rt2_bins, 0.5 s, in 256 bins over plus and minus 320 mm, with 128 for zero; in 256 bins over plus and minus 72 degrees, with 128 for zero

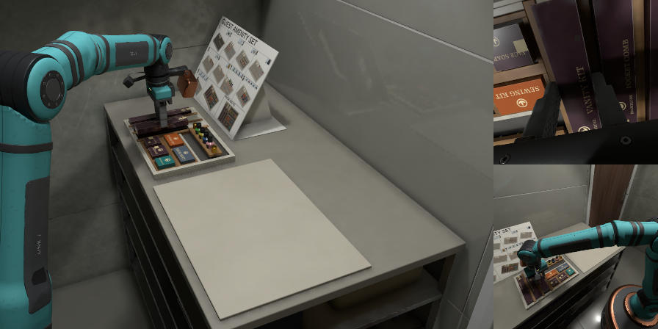R 473 635 60, 0 0 -100, -13 99 0, 35. Camera 311 -718 744, 26 81 -53, 95 -30 1

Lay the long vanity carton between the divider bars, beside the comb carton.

0 128 128 128 128 128 128 182
